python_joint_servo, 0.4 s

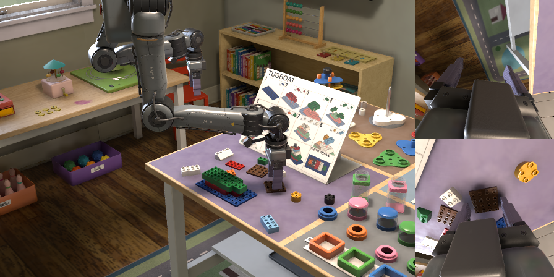R joints -5 0 8 92 -5 -88 2, 399 -288 31, -1 0 -100, -9 -100 0, 71. L joints -33 -2 9 131 19 -99 -27, 233 315 140, 0 0 -100, 0 -100 0, 94. Torso joints 624. Base. Camera -49 -1819 952, 14 89 -44, 99 -17 -3
right.servo_j([-0.083, -0.008, 0.131, 1.613, -0.083, -1.535, 0.039])
right.gripper.move(0.071)
left.servo_j([-0.570, -0.041, 0.157, 2.291, 0.324, -1.729, -0.474])
left.gripper.move(0.094)
torso.move(0.624)
base.move(0.000, 0.000, 0.000)

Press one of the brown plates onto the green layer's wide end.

right.servo_j([-0.082, -0.005, 0.129, 1.577, -0.081, -1.500, 0.041])
